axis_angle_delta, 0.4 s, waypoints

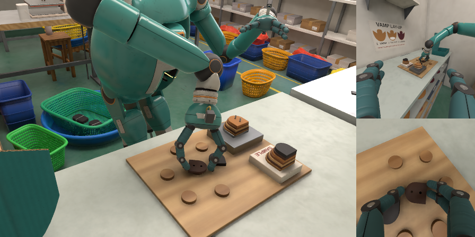R 527 -414 31, 26 -45 -85, -75 -65 11, 45, tips 0 -31 145, 12 31 146, -12 30 146. L 435 124 233, 33 -94 -7, -94 -33 -4, 126, tips 0 75 145, 12 -74 147, -12 -74 147. Base. Camera 781 -884 482, -48 70 -52, 81 59 5

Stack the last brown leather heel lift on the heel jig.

right position: 0.0 0.0 0.1; rotation: 0.35 -0.74 -0.58 0.7; gripper: 2.9; thumb: 0.0 1.0 -0.2; index: 0.0 -0.8 -0.1; middle: 0.0 -0.7 -0.1
left position: 0.0 0.0 0.0; rotation: 0.35 -0.94 -0.05 0.1
base: -0.1 0.0 0.0
